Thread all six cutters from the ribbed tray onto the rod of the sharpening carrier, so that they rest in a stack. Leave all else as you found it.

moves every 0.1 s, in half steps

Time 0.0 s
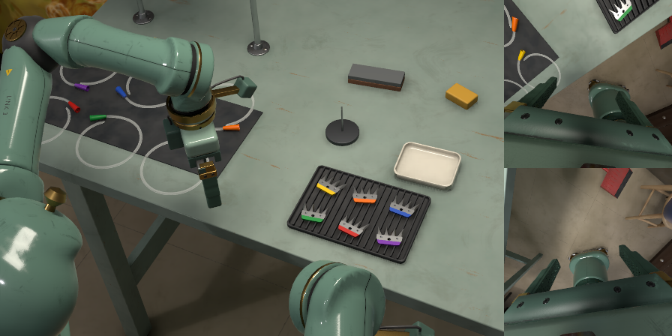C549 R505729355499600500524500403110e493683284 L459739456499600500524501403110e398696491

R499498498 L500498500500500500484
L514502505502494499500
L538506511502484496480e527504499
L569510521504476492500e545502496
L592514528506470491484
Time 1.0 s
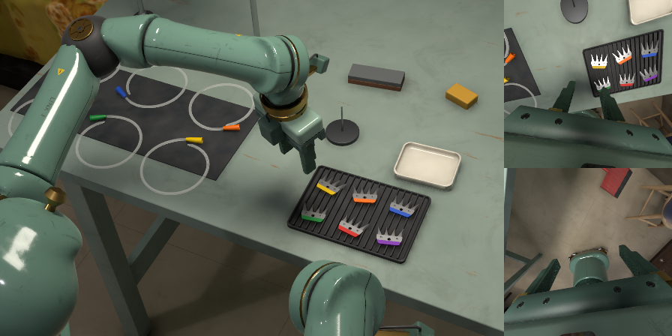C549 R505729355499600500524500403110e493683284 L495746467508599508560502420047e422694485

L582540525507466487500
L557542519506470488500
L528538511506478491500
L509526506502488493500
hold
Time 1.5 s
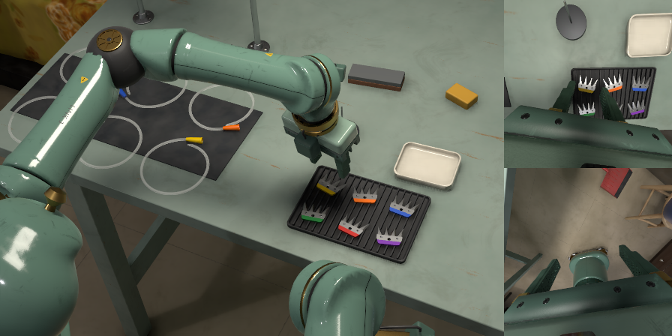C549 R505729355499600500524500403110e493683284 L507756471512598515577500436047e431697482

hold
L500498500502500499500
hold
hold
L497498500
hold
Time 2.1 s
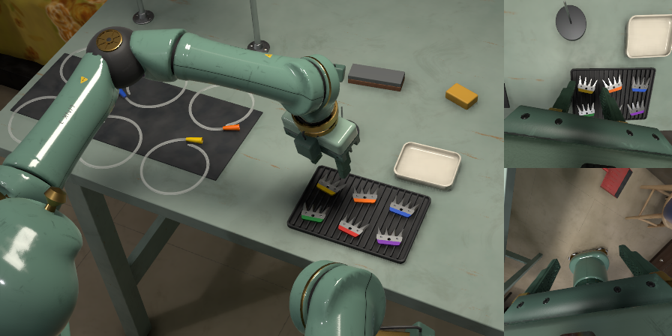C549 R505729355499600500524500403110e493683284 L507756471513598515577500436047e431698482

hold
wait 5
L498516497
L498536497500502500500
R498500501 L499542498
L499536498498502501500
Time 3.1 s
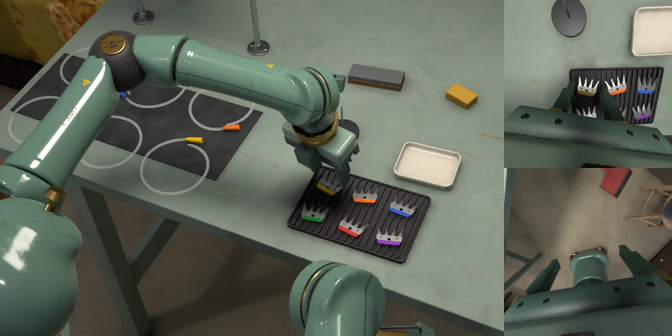C549 R505729355499600500524500403110e493683284 L507762471513598515576500435047e431700482

L499526498
R499498498 L497518500
hold
L500502500
hold
hold
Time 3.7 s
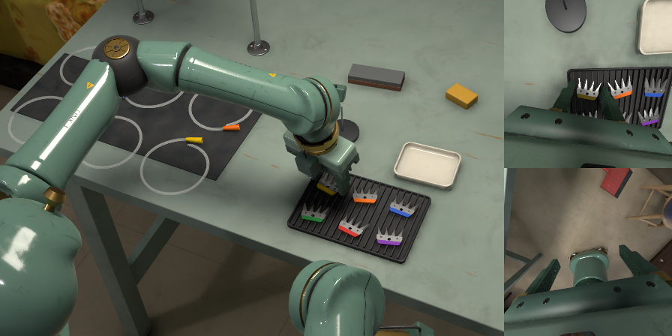C549 R505729355499600500524500403110e493683284 L507766471512598514576500435047e432702482

L500500500500500500486
hold
hold
hold
hold
L500500500502500499493
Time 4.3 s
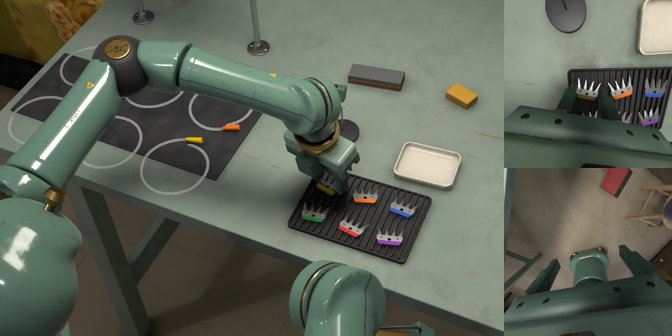C549 R505729355499600500524500403110e493683284 L507766471512598515576500435039e432702482

L500500500502500499504
hold
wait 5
L497484500
L498464504500498500500
L502436516500492500500
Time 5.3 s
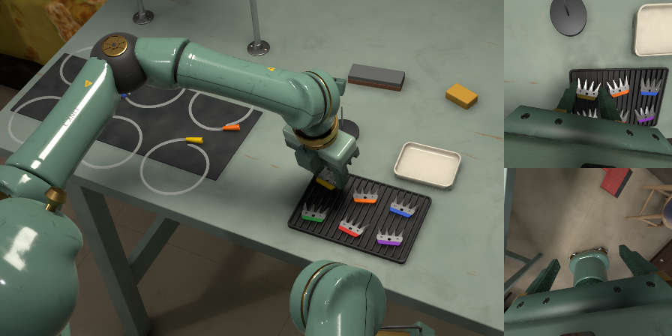C549 R505729355499600500524500403110e493683284 L507761471512598515577500436039e431701482

L506422531500488500500
L510432553500486500500
L516450573500484500500
L520470585500484500500
L521482590502484499500e522498486
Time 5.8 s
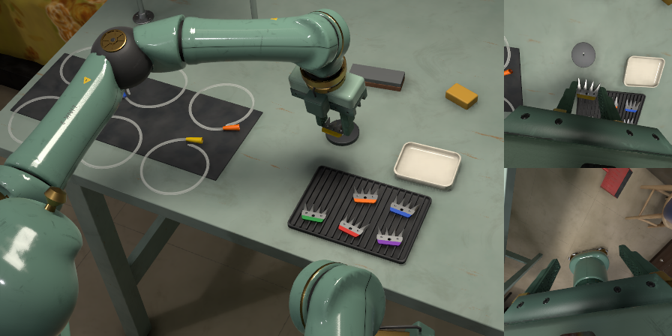C549 R505729355499600500524500403110e493683284 L511748489510598516585500447039e433697480

L519492584502484499500
L517494575503484498500
L511504554503488498500
L507508535502492499500
L503508518
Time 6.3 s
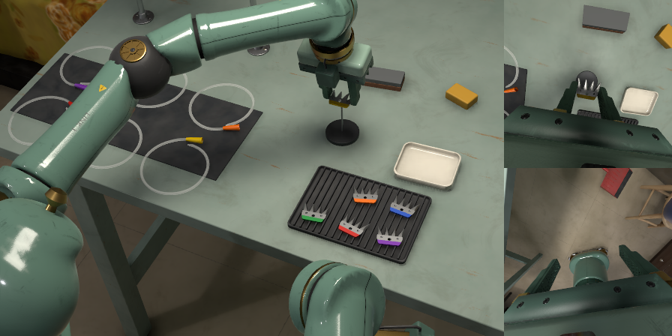C549 R505729355499600500524500403110e493683284 L515748503509598517590500456039e440699476

hold
hold
hold
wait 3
L499506498
L500514500
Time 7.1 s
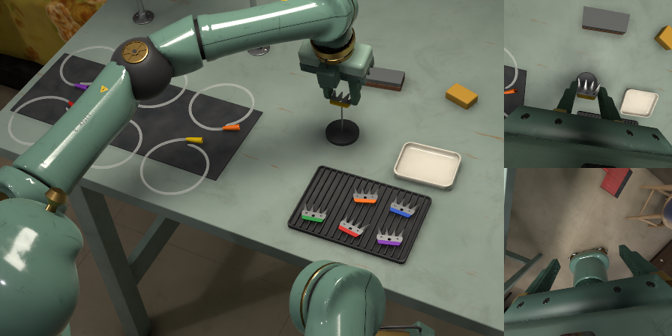C549 R505729355499600500524500403110e493683284 L515749504509598518590500456039e440699476

L500518500
L500514500
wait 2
L499498498
hold
L499502498
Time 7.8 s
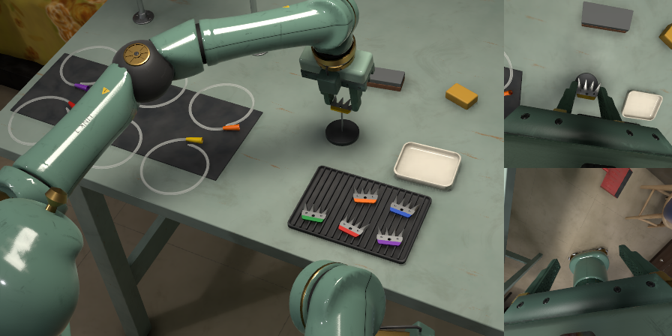C549 R505729355499600500524500403110e493683284 L515752504509598518590500456039e440701476

L497520500
L498542501
L500556500
L500558500
L497542500
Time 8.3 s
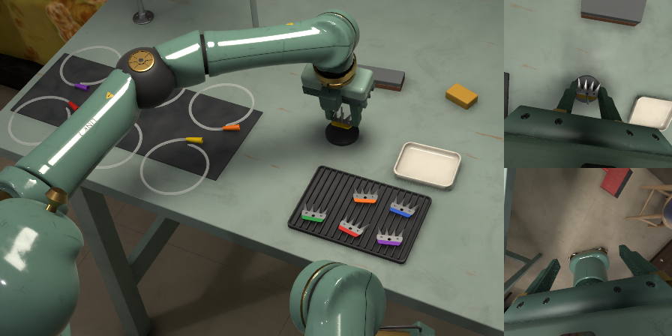C549 R505729355499600500524500403110e493683284 L515763504508598518590500456039e440705477

L497524500
L499508498
hold
hold
L500500500500500500510
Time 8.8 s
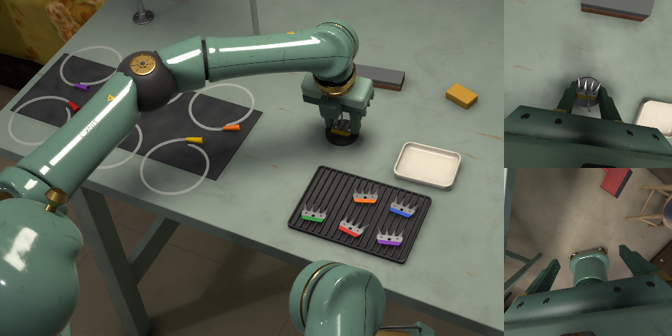C549 R505729355499600500524500403110e493683284 L515767504508598518590500456039e440707478

L500500500500500500508
hold
hold
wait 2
L494480489
L492460476e484470505
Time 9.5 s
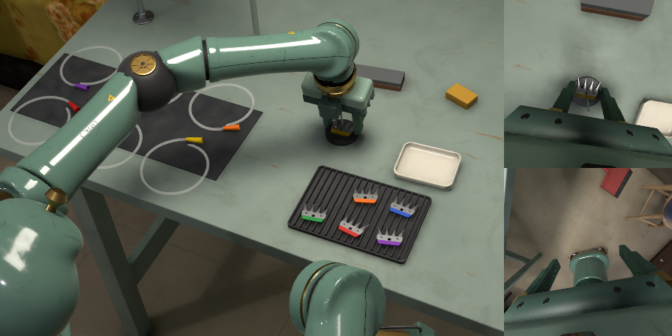C549 R505729355499600500524500403110e493683284 L515766503508598518590500456047e440706478

L496446452500496497500
L503450428499490498500
L512468413498484501500
L518484405498482501500
L520494404500480500500
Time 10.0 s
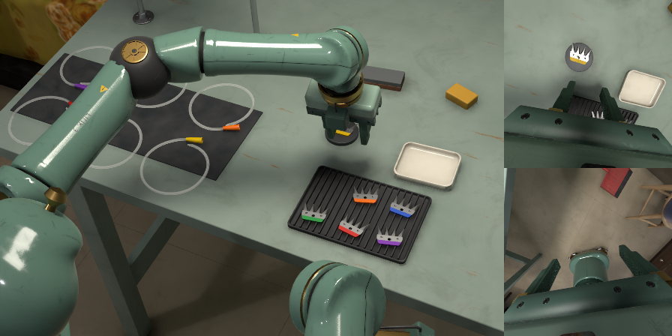C549 R505729355499600500524500403110e493683284 L517756485507598519594500465047e441698476

L518498405500480500500
L517506414500482500500
L516516425498482501500
L509524453498486501500
L504526479500490500500
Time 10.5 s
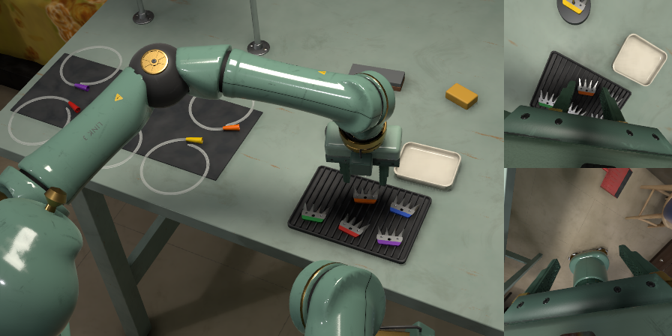C549 R505729355499600500524500403110e493683284 L521759465503598520598500481047e449696468

L499518496
L499506498
hold
hold
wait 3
L498510501498502501500
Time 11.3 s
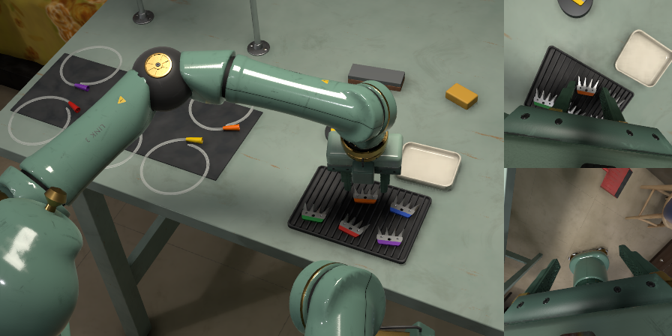C549 R505729355499600500524500403110e493683284 L521762464503598520599500483047e449697468

L497520502
L497522502500502500500e501506502
L500516500e502502499
hold
L500502500
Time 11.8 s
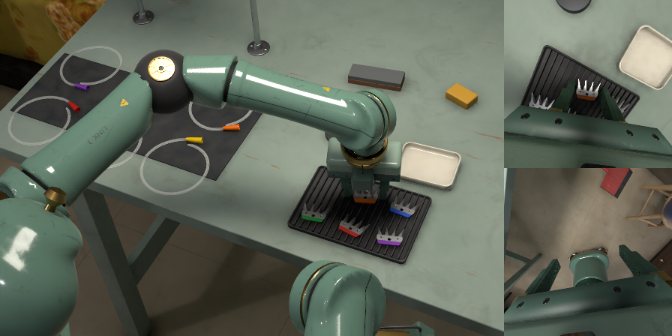C549 R505729355499600500524500403110e493683284 L521766464503598519598500482047e450699468

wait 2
L497500500500500500486
hold
L500500500
hold
L500500500500500500493
L500500500500500500504
hold
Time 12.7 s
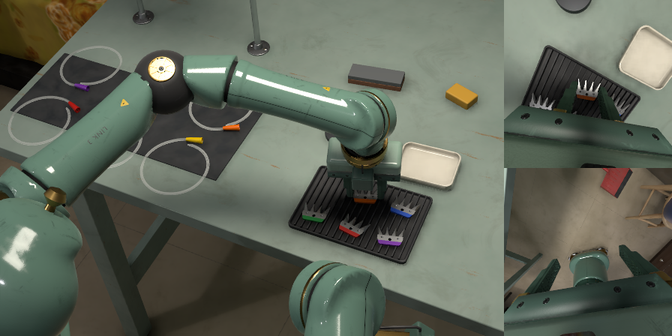C549 R505729355499600500524500403110e493683284 L521766465503598519598501482039e450699468

hold
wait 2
L497480500
L498456504500504500500
L496430521499510498500
L491420544500514500500
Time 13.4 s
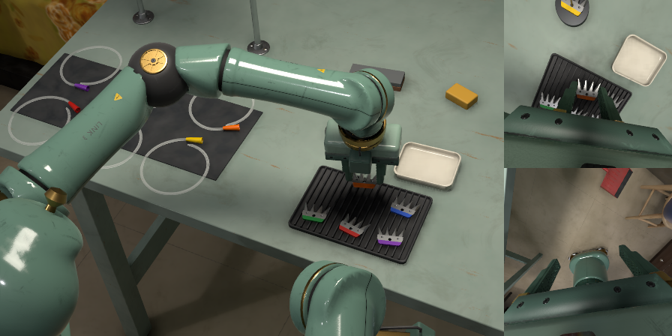C549 R505729355499600500524500403110e493683284 L521756468505598519597500477039e448696468

L487434573500516500500
L485458592500516500500
L483480603500516500500
L483486606502516499500
L482492599502516499500
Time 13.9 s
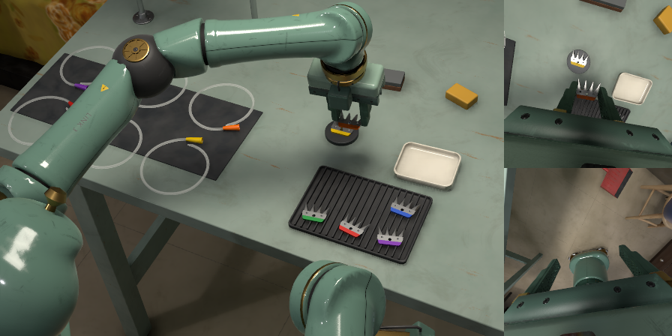C549 R505729355499600500524500403110e493683284 L517748492507598518593500463039e442696474

L484498588502516499500
L490508563502514499500
L495512536503508500500
L498510514503504500500
hold
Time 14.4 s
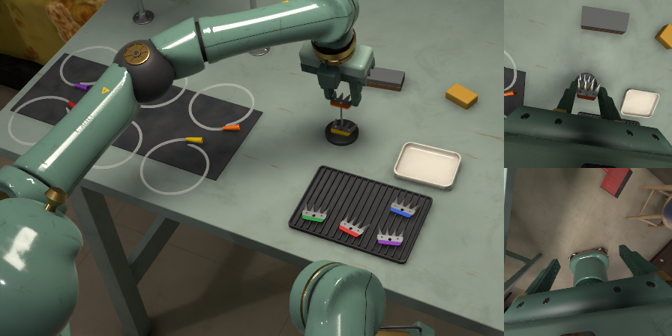C549 R505729355499600500524500403110e493683284 L515750504509598518589500455039e441700476

hold
hold
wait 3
L497502500
L497508500
L497510500
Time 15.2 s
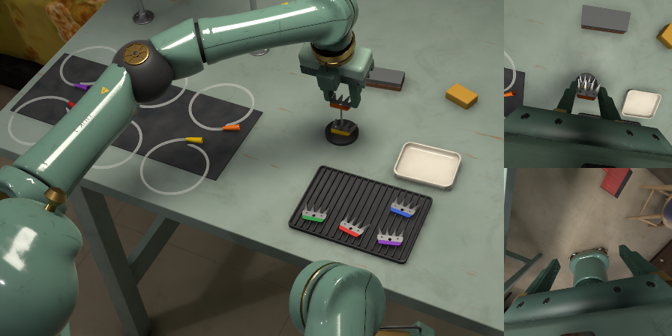C549 R505729355499600500524500403110e493683284 L515751504509598518589500455039e440701476

L499510498
hold
L500502500
Le500494497
hold
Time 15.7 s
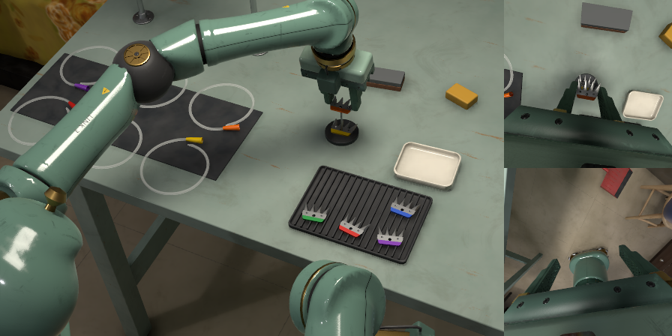C549 R505729355499600500524500403110e493683284 L515753504509598518589500455039e440701476

hold
L497518500
L500540500
L500556500
L500554500
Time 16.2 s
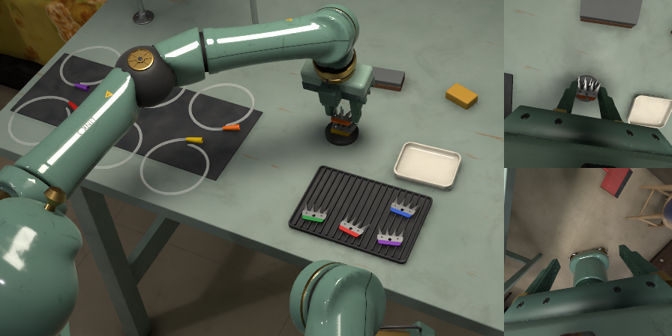C549 R505729355499600500524500403110e493683284 L515761504508598518589500455039e440704477

L497540500
L497520500
L499506498
hold
hold
hold
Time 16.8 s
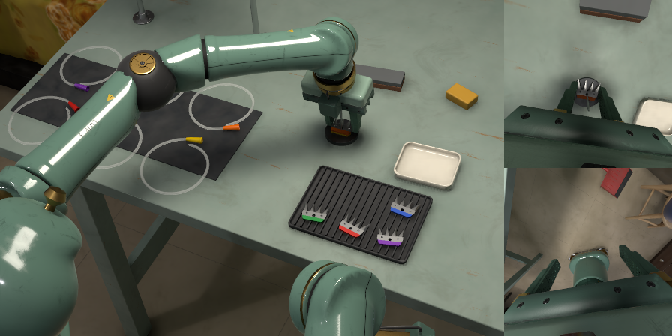C549 R505729355499600500524500403110e493683284 L515766504509598518589500455039e440707478

L498498501500498500510
L498498501500498500508
hold
hold
L499498498
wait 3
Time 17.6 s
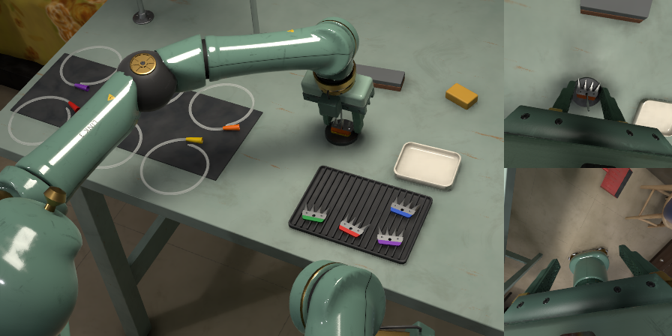C549 R505729355499600500524500403110e493683284 L515766504509598518590500456047e440707477

L492476486
L486456468
L477450440500498500500
L469460413500496500500e465458514
L464476397500494500500
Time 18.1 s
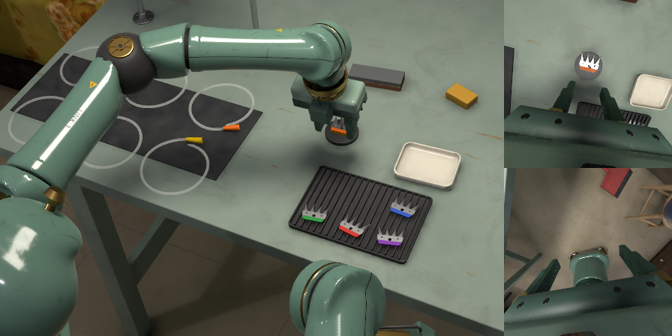C549 R505729355499600500524500403110e493683284 L511757492509598518590500457047e434700480

L463490392498492501500
L464496389498492501500
L466498390498492501500
L467504397498492501500
L470516412498492501500
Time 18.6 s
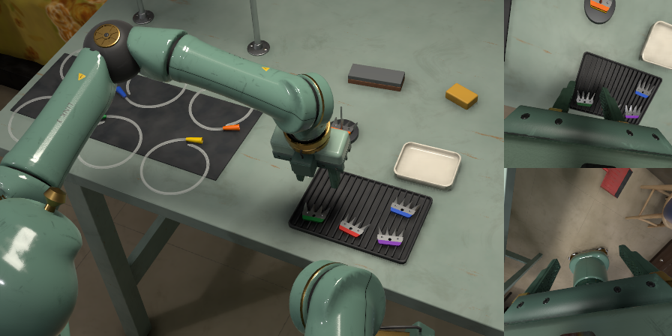C549 R505729355499600500524500403110e493683284 L501757463508598519593500464047e431694480

L481526442498492501500
L490530470
L496520491
L498506497
hold
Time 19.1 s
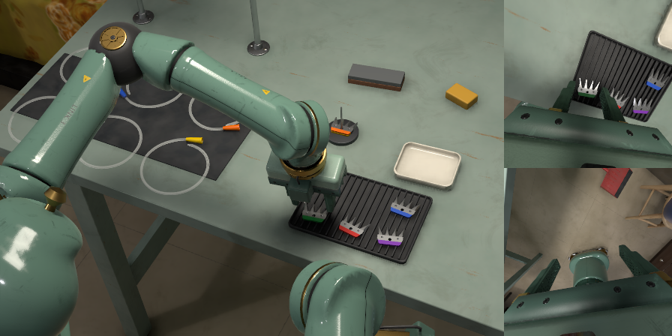C549 R505729355499600500524500403110e493683284 L499762457507598519594500467047e433694479

hold
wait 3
L502510499500498500500
L503520498498496501500
L500522497
L499516498
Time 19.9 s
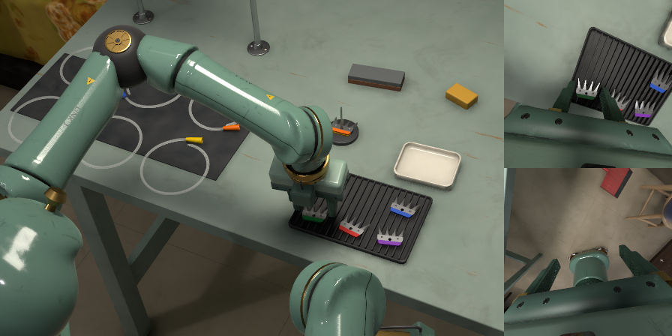C549 R505729355499600500524500403110e493683284 L500765457506598518595500468047e434695479

L499508498
hold
hold
L500500500500500500486
hold
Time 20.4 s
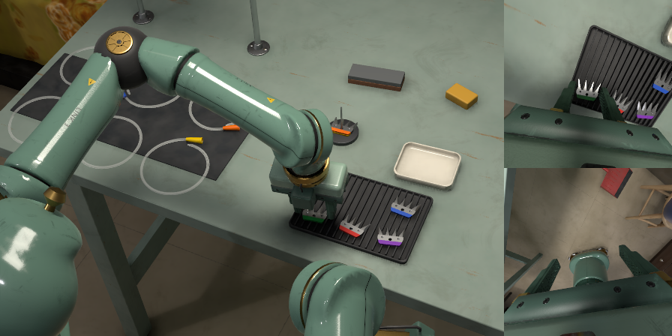C549 R505729355499600500524500403110e493683284 L500766456506598518595500468039e434696479

hold
hold
L497500500500500500493
L497500500500500500504
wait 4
L500482500
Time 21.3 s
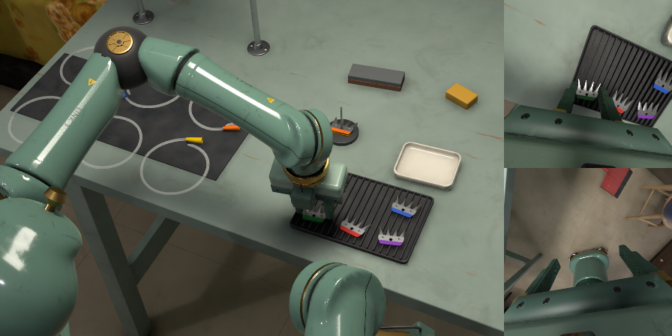C549 R505729355499600500524500403110e493683284 L500766456506598518595501468039e434696479

L501460504
L505432519500504500500
L512420542502506499500
L521434567502506499500
L525460586500506500500
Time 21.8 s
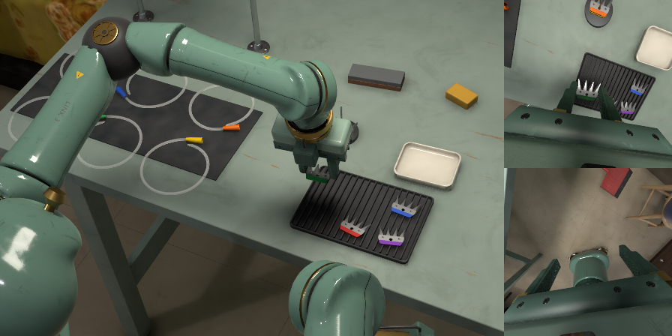C549 R505729355499600500524500403110e493683284 L503750467507598518594500465039e431691479

L528480597500506500500
L531488600502506499500
L531490600503506498500
L531492600503506498500
L529496594502506499500
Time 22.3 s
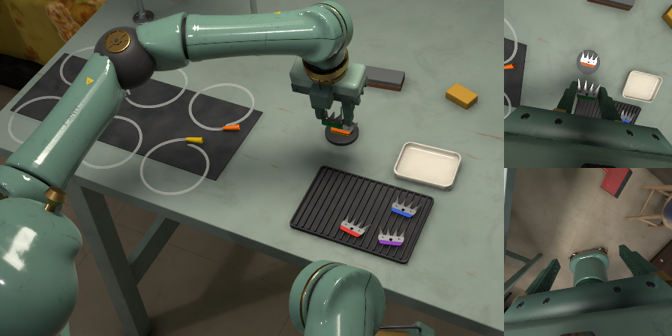C549 R505729355499600500524500403110e493683284 L512748493507598517591500460039e435696479

L526500581502506499500
L519508558503504498500
L511514534503502498500
L504510515
hold
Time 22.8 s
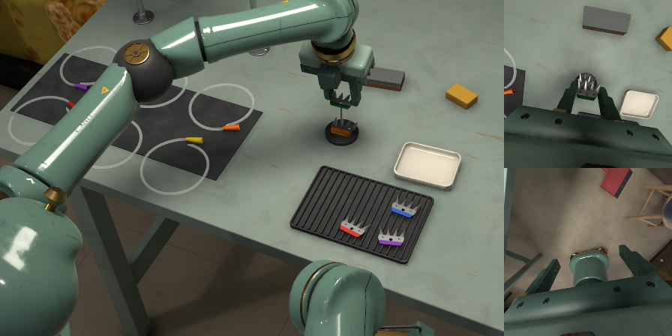C549 R505729355499600500524500403110e493683284 L515750504509598518590500457039e441700476

hold
hold
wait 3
L500504500
L500508500
L499510498
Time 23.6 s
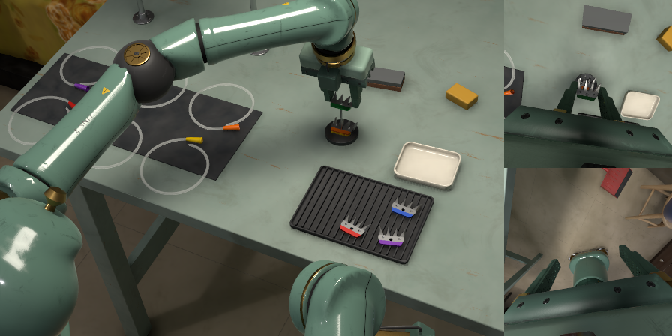C549 R505729355499600500524500403110e493683284 L515751504509598518590500457039e441700476

L497510500
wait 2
L499498498
hold
L500502500
L500518500
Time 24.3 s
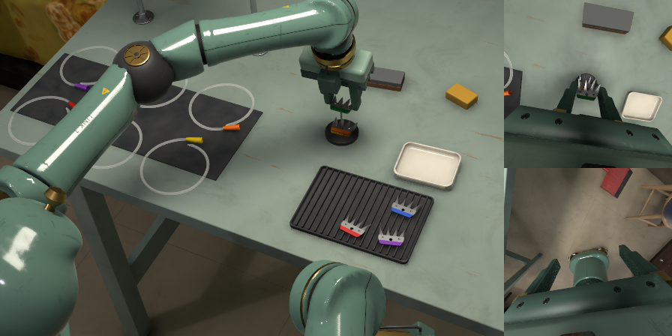C549 R505729355499600500524500403110e493683284 L515753504509598518590500457039e440701476

L499536498e498510504
L497550500e499514506
L500550500
L500538500
L499520498
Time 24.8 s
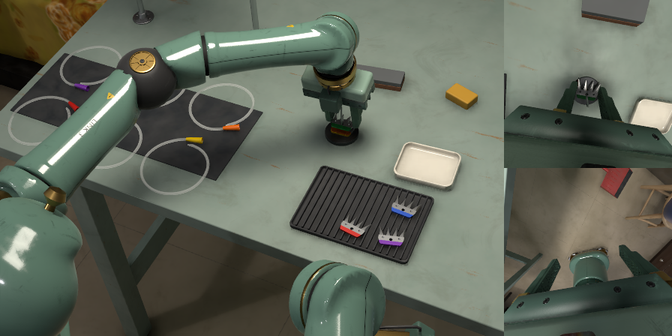C549 R505729355499600500524500403110e493683284 L515764504509598518590500457039e441705477

L497508500
hold
hold
hold
L500498500500500500510
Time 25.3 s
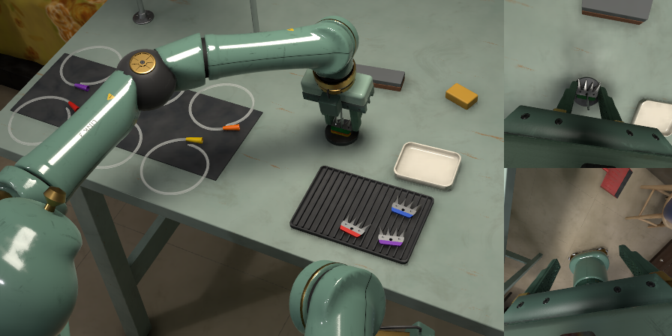C549 R505729355499600500524500403110e493683284 L515765504509598518590500457044e440706477

L500498500500500500508
hold
hold
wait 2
L496476495
L493450488
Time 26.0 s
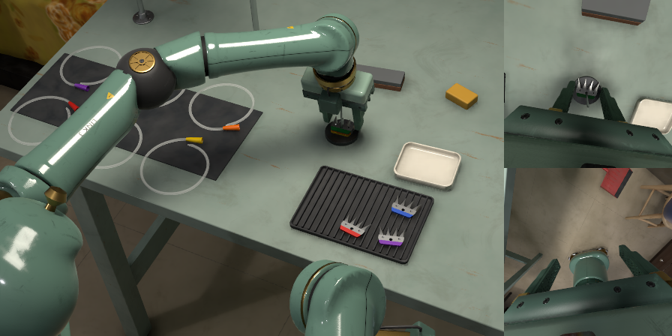C549 R505729355499600500524500403110e493683284 L515762504509598518590500457047e440705477

L495426474
L500422460500502500500
L517440439500504500500
L532466420500504500500
L542490413500504500500
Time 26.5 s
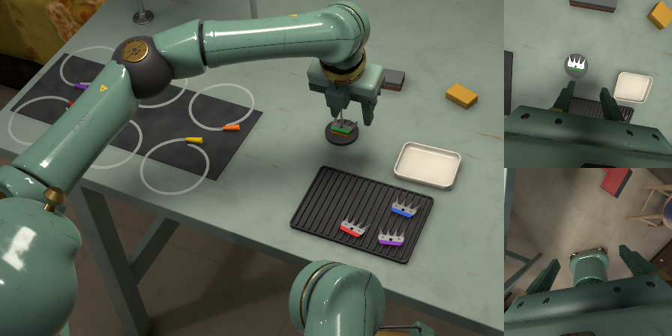C549 R505729355499600500524500403110e493683284 L519748489510598518589500455047e441697475

L545502410500506500500e542486460
L546508409e546492455
L546508409500504500500e548500451
L545512410498504501500e546506448
L543516414500506500500
